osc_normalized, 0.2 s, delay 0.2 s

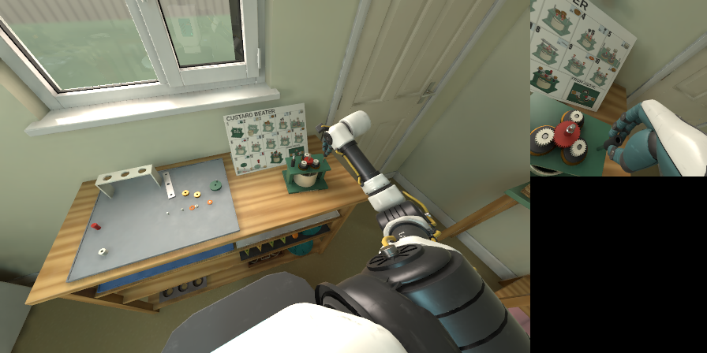R 496 -541 1039, 2 0 -100, 89 -45 2, 9, tips 15 33 124, 24 57 126, 6 58 125, -10 43 56, -22 42 51. Base. Head -25 48. Camera 63 -40 1542, 61 -28 -74, -42 -91 0

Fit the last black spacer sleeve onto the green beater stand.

[-0.001, -0.002, -0.072, 0.000, 0.000, 0.000, 1.00, 0.000, 0.000, 0.000, 0.000, 0.000, 0.000, 0.000, 0.000, 0.000, 0.000, 0.000, 0.000, 0.000, 0.000, 0.000, 0.000, 0.000, 0.000, 0.000, 0.000]
